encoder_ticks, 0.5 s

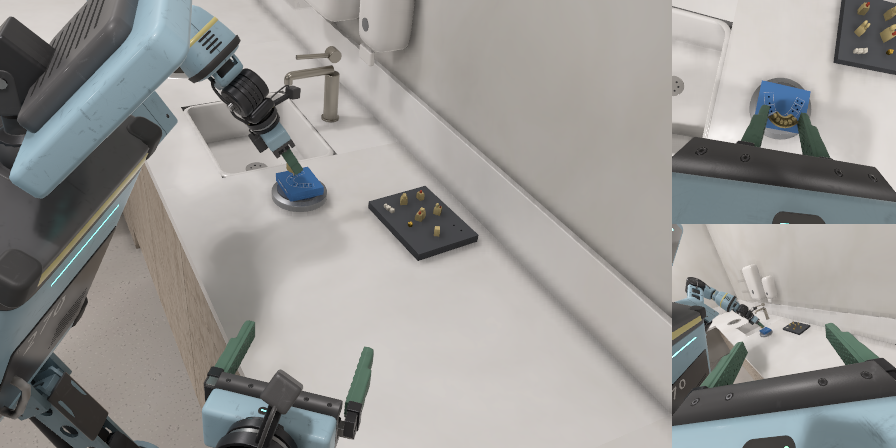R joints 76 38 -15 105 -59 72 -36, 488 -151 400, 3 100 -7, 100 -3 1, 110. L joints 62 128 -80 127 -124 26 71, 251 631 96, 38 30 -87, 62 -79 -1, 41. Torso joints 413. Base. Camera 604 -612 917, -16 78 -61, 97 23 5
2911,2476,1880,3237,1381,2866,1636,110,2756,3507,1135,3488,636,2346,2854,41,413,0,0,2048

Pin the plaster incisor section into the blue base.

2911,2476,1880,3237,1380,2866,1636,110,2799,3471,1083,3477,564,2360,2893,31,413,0,0,2048
